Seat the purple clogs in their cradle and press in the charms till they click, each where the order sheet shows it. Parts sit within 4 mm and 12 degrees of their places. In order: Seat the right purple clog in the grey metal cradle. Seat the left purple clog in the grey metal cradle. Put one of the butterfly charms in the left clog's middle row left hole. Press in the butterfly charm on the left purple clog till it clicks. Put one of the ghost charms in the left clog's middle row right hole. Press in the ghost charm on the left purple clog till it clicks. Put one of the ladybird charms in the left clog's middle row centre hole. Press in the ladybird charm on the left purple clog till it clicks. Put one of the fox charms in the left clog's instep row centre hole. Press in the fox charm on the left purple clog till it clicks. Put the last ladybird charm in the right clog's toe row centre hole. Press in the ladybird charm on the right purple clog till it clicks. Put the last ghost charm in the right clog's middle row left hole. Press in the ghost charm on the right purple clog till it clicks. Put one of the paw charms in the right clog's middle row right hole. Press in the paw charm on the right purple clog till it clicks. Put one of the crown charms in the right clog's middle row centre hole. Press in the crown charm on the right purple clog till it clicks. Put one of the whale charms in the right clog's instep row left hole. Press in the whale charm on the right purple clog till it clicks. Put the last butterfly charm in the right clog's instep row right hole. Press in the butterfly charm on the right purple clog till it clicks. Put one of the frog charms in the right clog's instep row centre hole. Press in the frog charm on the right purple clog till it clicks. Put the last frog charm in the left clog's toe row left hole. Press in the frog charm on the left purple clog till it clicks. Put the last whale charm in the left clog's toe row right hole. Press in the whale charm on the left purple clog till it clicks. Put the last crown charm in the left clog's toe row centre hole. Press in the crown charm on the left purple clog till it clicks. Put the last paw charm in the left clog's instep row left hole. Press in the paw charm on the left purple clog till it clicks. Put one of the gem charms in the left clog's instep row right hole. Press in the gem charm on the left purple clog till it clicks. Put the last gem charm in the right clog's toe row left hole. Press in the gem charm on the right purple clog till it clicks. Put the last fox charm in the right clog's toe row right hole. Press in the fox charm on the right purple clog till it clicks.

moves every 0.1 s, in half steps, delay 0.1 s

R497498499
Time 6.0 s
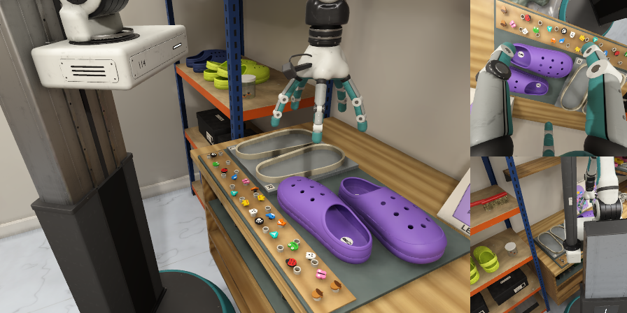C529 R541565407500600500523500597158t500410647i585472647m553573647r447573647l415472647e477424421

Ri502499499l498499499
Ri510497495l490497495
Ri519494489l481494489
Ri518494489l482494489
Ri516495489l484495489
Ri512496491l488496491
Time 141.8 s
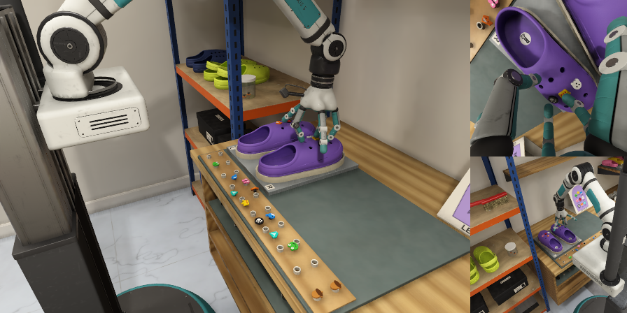C529 R553602460491599496595510531051t500466647i612463629m520527646r480527647l388464629e486471442

R492524495
R491526493m501503503
hold
Rm502505505
Rm502506506
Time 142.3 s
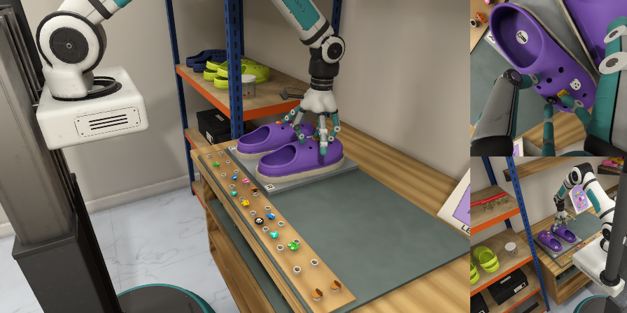C529 R553604461493600497595508531050t500466647i612463629m519524643r480527647l388464629e486472442

Rm502507506
R489512493t500505499m501504504r502497500
R489498493t500508499m499501503r504494500
R487474487496508504500t500511500m497497502r506492500
R484440478496520502500t500505500m494492501r507491500
R474434459496532498500t500504500m493491500r503496500
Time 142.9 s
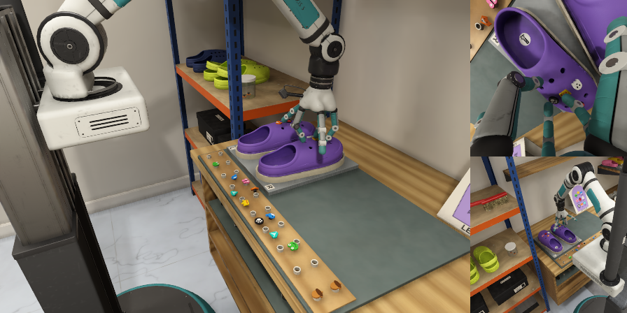C529 R552602459491600497595509529042t500474646i612463629m519526646r483523647l388464629e485470441

R457466431499542494500t500503500m497496500r503496500
R446502414499550492500m497496500
R445522412501556490500t500503499i499500501m499498499r503496499l501500501
R446534414501558490500t500501500i501500500m499499500r501499500l499500500
R448536416501558492500m499499500
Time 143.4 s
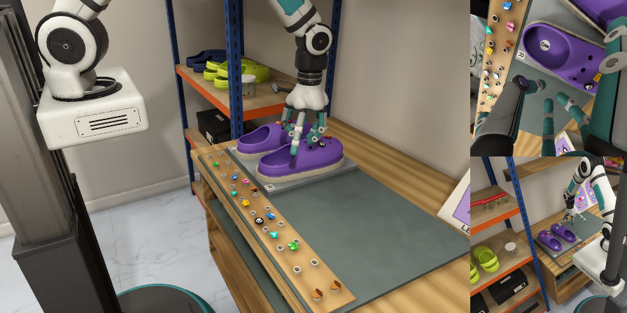C529 R541596442497600499599503488026t500479646i612463629m513518647r488516647l388464629e475457432

R446536418500558496500r499501500
R446534416500558498500m500499500
R446536414500556500500
R446538414500552500500
R448544418500546500500
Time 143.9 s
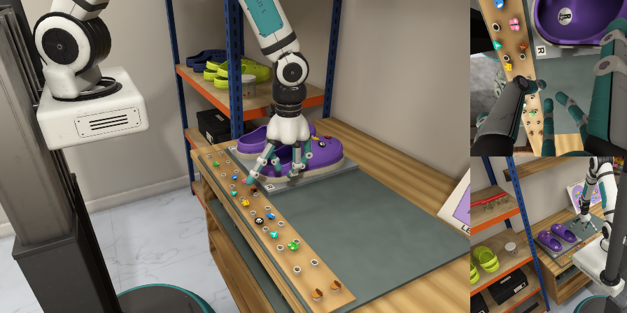C529 R525607417500600500575500434025t500479647i612464630m512517647r488516647l387464629e474456418

R453552427500536500500
R465552448498524500500
R483542474498510500500
R493528493
hold
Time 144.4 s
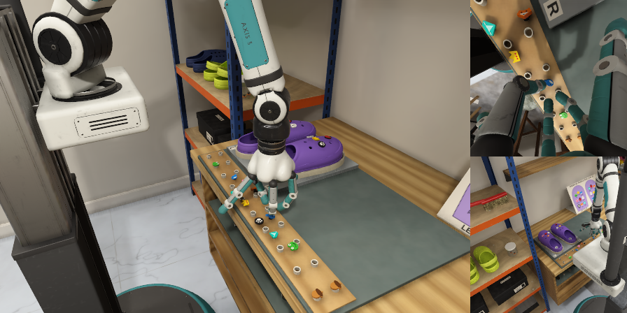C529 R517619403500600500557500418025t500479647i612464631m512517647r488517647l387464629e479462411

hold
hold
hold
R502508502500498500500
R503518506
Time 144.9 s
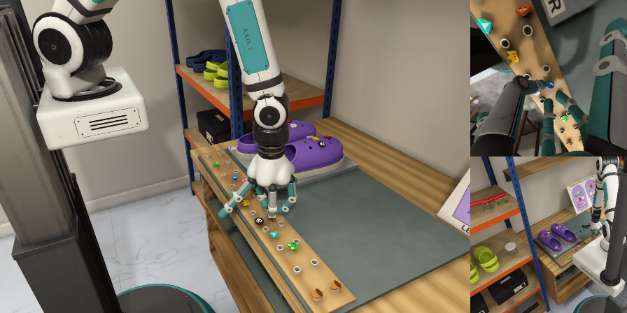C529 R517621403500600500558500418025t500479647i612464631m512517647r488517647l387464629e480463410

R501524506500498500500
R500522502
R498512500
R498502500
hold
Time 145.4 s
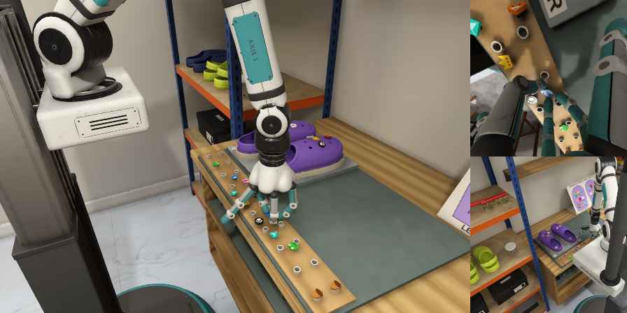C529 R517626404500600500559500419025t500479647i612464631m512517647r488517647l387464629e484467410

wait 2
Rt500502500m499499500r501499500
Rt500505500m497496500r503496500
Rt500505500
Rt500505500m497496500r503496500
Rt500505500m497496500r503496500
Rt500502499m499499499r501499499
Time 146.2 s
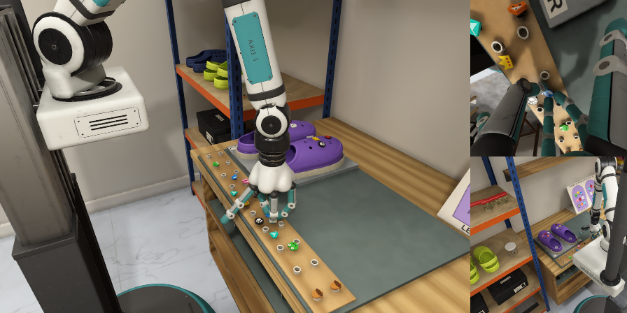C529 R517626404500600500559500419016t500484647i612464631m510513647r490513647l387464629e484467410

Rt500503497i499500501m498497497r502497497l503500502
Ri497501503l505501504
Rt500505498i496501504m497496498r503496498l505501505
R498496498i496501503m497497499l506502505
R498492498i497501502l506502505
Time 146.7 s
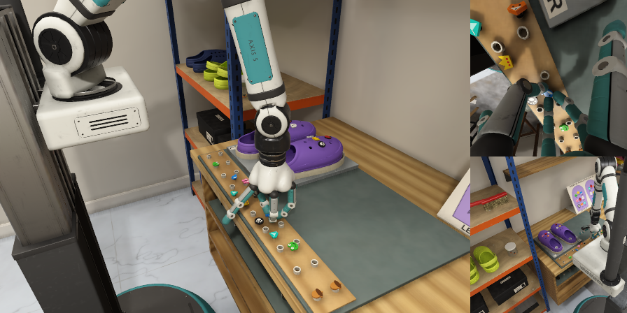C529 R517626404500600500559500419014t500485646i609465633m509512646r491512646l391464632e484467410

R498488500i499500501l505502504
R498486500l504501503
R498488500
hold
hold
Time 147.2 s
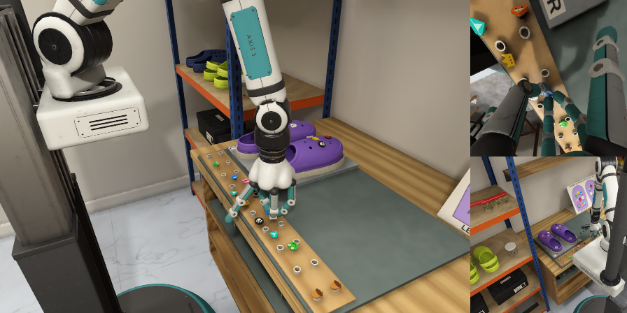C529 R517623404500600500559500419014t500486647i605466636m509512647r491512647l398467638e482465411

hold
R498484500
R500466504500496500500
R504446519500476500500
R512438537500456500500
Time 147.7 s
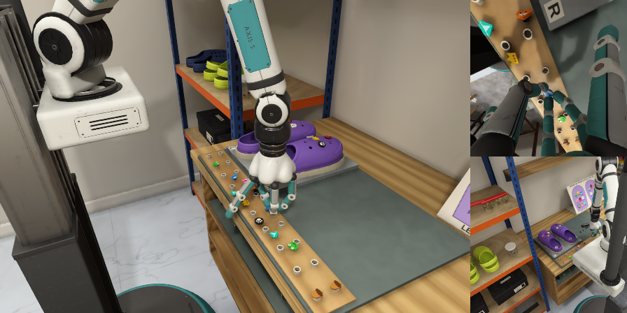C529 R518618405500600500561500421014t500486647i605466636m509512647r491512647l398467638e480463411

R520446558500438500500
R525462571500426500500
R527474573500418500500
R527480571500416500500
R525484569500414500500
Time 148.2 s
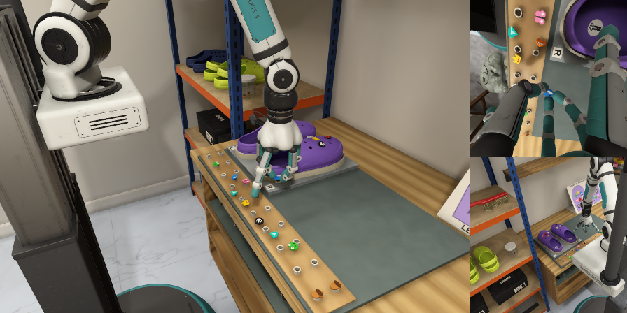C529 R524607422500600499597500475014t500486647i605465636m509512647r491512647l398467638e474456421

R523484569500414500500
R521486566492414499500
R523486567482414496500
R521486566474416495500
R521486566468418495500
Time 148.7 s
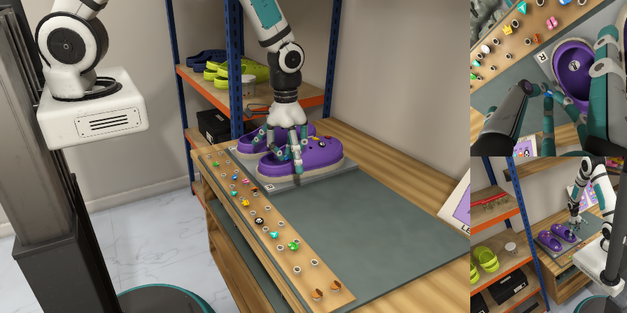C529 R531604440504599491585502553014t500486647i605465636m509512647r491512647l398467638e474456433

R521486568464420498500
R521486570462422502500
R525486573463426506500
R527486575467430511500
R529488575472438515500
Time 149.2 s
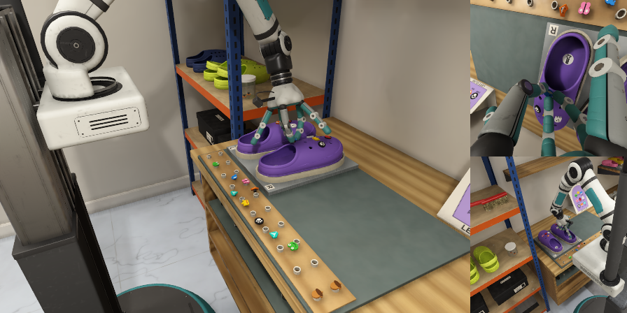C529 R538600459518592466527529592014t500486647i605465636m509512647r491512647l398467638e472460450

R529490571480450516500
R523500549491470511500
R516510522498488504500
R508510505
hold
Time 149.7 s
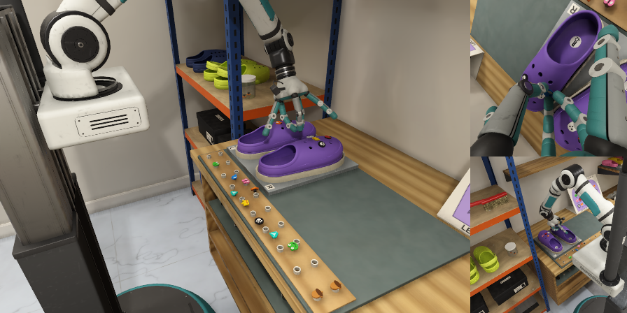C529 R544600473521589460494542591014t500486647i605465636m509512647r491512647l398467638e474467460

R498498498
hold
hold
R497504494500500498500
R495512491500498496500
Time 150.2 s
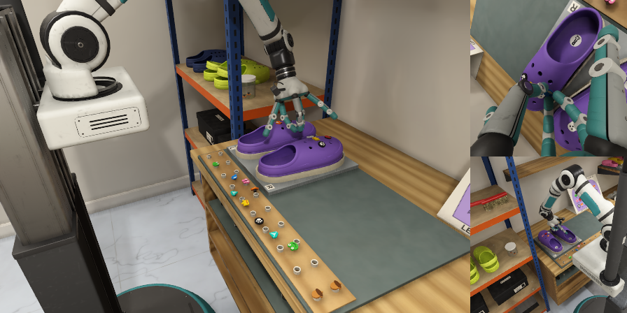C529 R544601473522589461495541591014t500486647i605465636m509512647r491512647l398467638e474468461

R493520487498496496500
R493524485498496496500
R495520487498498496500m496497498
R499512490
R501506494
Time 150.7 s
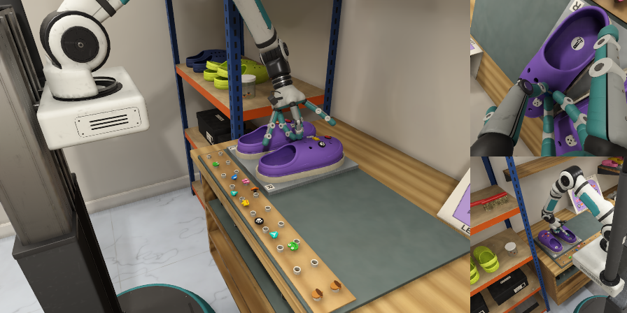C529 R543606470526588460494543590014t500486647i605465636m509512647r491512647l398467638e475469461

hold
hold
Rt500504498m498498498r502497498
Rt500501500m499499500r501499500
Rt500499500m500501500r500501500
Rm500501500r500501500
